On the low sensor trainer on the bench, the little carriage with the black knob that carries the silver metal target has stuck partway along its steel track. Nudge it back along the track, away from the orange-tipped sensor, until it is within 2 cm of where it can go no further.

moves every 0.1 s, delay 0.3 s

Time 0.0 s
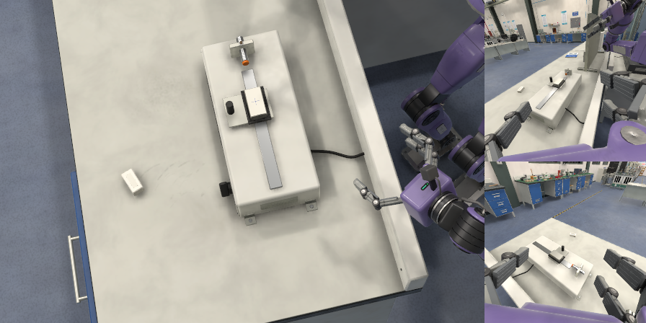C566 R496859520441548435432515572128e505891610 L537878415437529572572487568128e634917389

hold
L496499502500499500500
L489499506499496499500
L480498511498493498500
L472498515498491498500
L464499518498489497500
L459501521497487497500
L456503523497487497500
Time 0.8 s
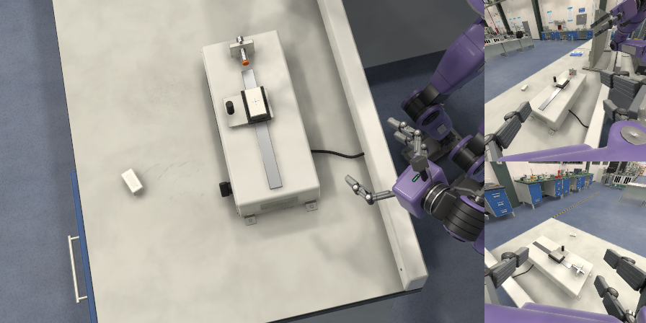C566 R496859520441548435433515572128e505891610 L526877421431533564564486576128e631915388

L456505523497487497500e471488500
L456507523497486497500
L456509523497486498500
L456511523497487498500
L457513522497487497500
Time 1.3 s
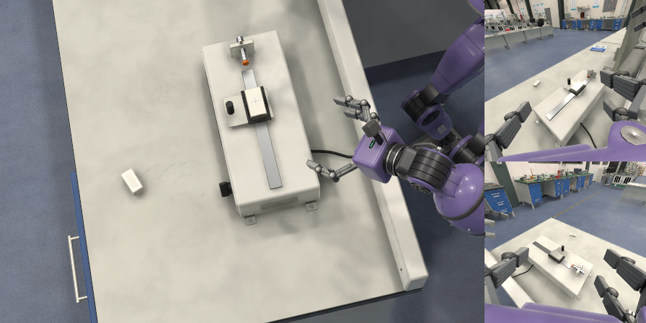C566 R496859520441548435433515572128e505891610 L504880432421541545544487589128e617907387

L457515522497486497500
L458516522497486497500
L459518522497487497500
L459520521497486497500
L460523521497486497500
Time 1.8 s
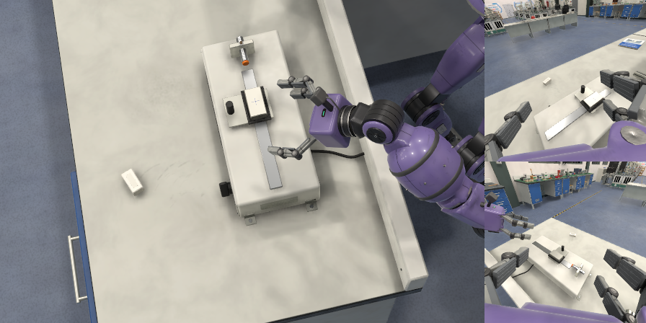C566 R496859520441548435433515572128e505891610 L478888446415548520518491598128e593903394

L461525521497486496500
L465525518497486496500
L470523516497487497500
L476520512497489498500
L483517509498491498500
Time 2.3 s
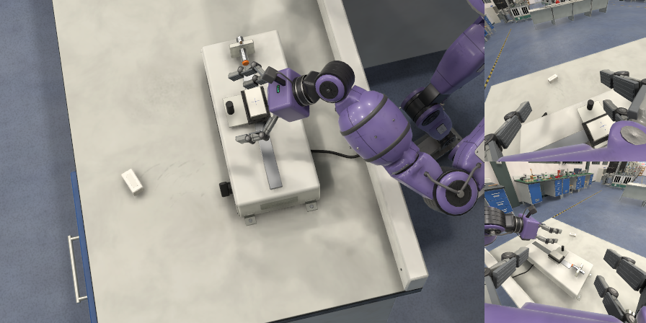C566 R496859520441548435433515572128e505891610 L457901456417555495491496600128e570903410

L488513506498493499500
L492509504499496499500
L496505503500498499500
hold
hold
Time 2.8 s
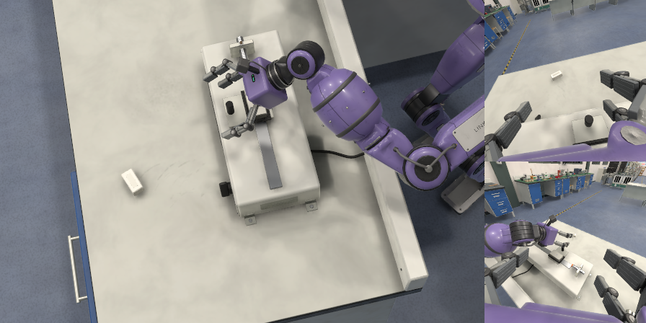C566 R496859520441548435433515572128e505891610 L449908460420557482478500598128e560903422

L500501500
L500506500
L500511500
L500517499
L500521498
L500520495
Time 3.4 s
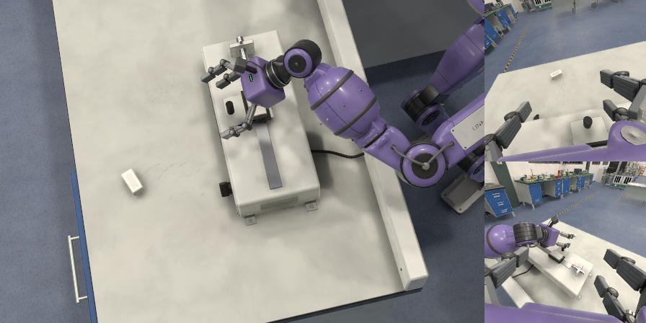C566 R496859520441548435433515572128e505891610 L449910460420557482478500597128e560904422

L501515492
L503509487
L504504484
L504501482
L504500482
